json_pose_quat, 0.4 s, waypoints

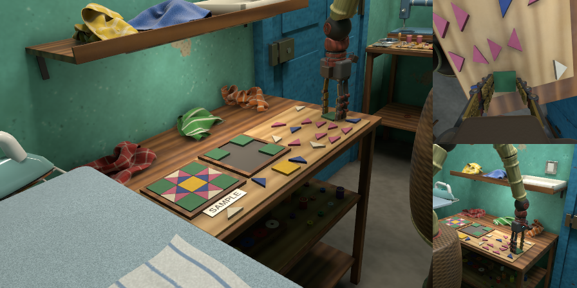R 556 -141 792, 0 0 -100, 99 -13 0, 55. Camera -150 893 1273, 72 -54 -43, -63 -77 -9
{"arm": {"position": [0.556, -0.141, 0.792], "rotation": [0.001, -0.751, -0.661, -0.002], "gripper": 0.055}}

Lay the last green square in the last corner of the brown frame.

{"arm": {"position": [0.556, -0.141, 0.800], "rotation": [0.002, -0.751, -0.661, -0.002], "gripper": 0.049}}
